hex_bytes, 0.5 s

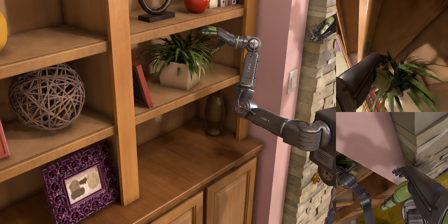R 670 487 1873, -76 58 -30, -8 37 93, 96, tips 15 -12 123, 21 106 124, 4 106 125, -13 107 122, -28 104 102. L 169 525 1908, -86 47 20, 46 88 -10, 96, tips 15 9 124, 21 -106 124, 4 -103 126, -12 -104 121, -27 -101 104. Camera 1106, -1 42 91, 100 2 0

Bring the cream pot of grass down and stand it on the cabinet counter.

7FC7FF7FB7FF8008000008008008008008008008008008008008008008008008007A87958718036AB7590008008008008047F37FE800800800800800800800800800
